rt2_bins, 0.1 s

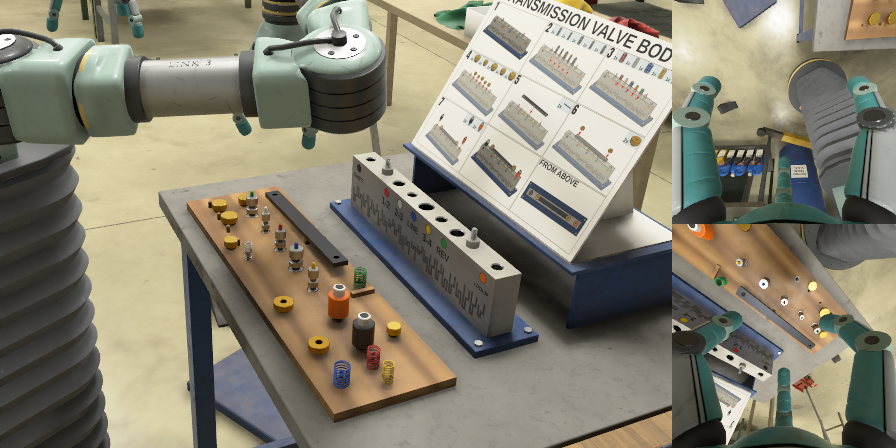R 415 -301 214, 0 0 -100, 27 96 0, 94, tips 0 -60 147, 46 26 147, -46 26 147. L 439 110 281, 0 0 -100, 0 -100 0, 142, tips 0 82 147, 71 -41 147, -71 -41 147. Base. Camera -411 -1007 644, 71 52 -48, 61 -79 4

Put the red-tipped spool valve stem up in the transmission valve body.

0 127 128 120 128 129 119 121 128 130 128 126 127 128 130 127 128 128 128 128 128 128 128 0 128 128 128 128 128 128 128 128 128 128 128 128
